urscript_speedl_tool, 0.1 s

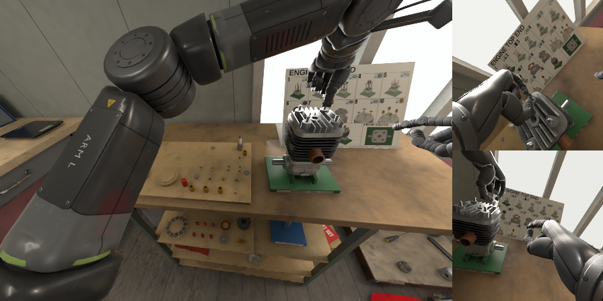R 358 231 232, -32 82 47, 30 -38 87, 0, tips 33 78 94, 29 110 121, 5 40 64, -10 38 59, -22 37 55. L 240 176 375, 0 100 0, -42 0 -91, 5, tips 18 -32 107, 19 -60 107, 7 -44 67, -10 -42 60, -21 -41 54. Base. Head 25 30. Camera 410, -5 64 77, 100 8 0

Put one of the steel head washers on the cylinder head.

speedl(in_tool([0.000, 0.000, 0.000, 0.00, 0.00, 0.00]), a=5) # right
rq_move(255) # right
set_thumb([0.000, 0.000, 0.000]) # right
set_index([0.000, 0.000, 0.000]) # right
set_middle([0.000, 0.000, 0.000]) # right
set_ring([0.000, 0.000, 0.000]) # right
set_little([0.000, 0.000, 0.000]) # right
speedl(in_tool([-0.005, 0.002, 0.017, 0.00, 0.00, 0.00]), a=5) # left
rq_move(250) # left
set_thumb([0.000, 0.000, 0.000]) # left
set_index([0.000, 0.000, 0.000]) # left
set_middle([0.000, 0.000, 0.000]) # left
set_ring([0.000, 0.000, 0.000]) # left
set_little([0.000, 0.000, 0.000]) # left
set_base([0.000, 0.000, 0.00])
set_head([0.00, 0.00])
